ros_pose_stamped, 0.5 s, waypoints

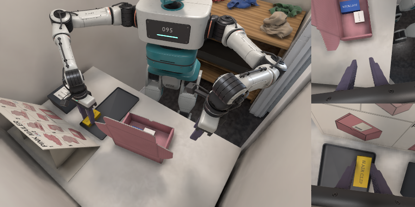R 528 -294 30, 14 -3 -99, -24 -97 0, 41. L 541 221 201, -2 -18 -98, -100 10 0, 36. Base. Camera 881 198 800, -56 -21 -80, -31 95 -3
right_pose: {position: {x: 0.5276, y: -0.2943, z: 0.0300}, orientation: {x: 0.990, y: -0.119, z: 0.069, w: 0.007}}
right_gripper: {position: 0.0414}
left_pose: {position: {x: 0.5411, y: 0.2206, z: 0.2010}, orientation: {x: 0.669, y: -0.738, z: 0.060, w: 0.065}}
left_gripper: {position: 0.0363}
base: {forward: 0.0000, left: 0.0000, turn_left: 0.000}

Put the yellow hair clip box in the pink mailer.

right_pose: {position: {x: 0.5262, y: -0.2815, z: 0.0995}, orientation: {x: 0.991, y: -0.115, z: 0.069, w: 0.007}}
right_gripper: {position: 0.0401}
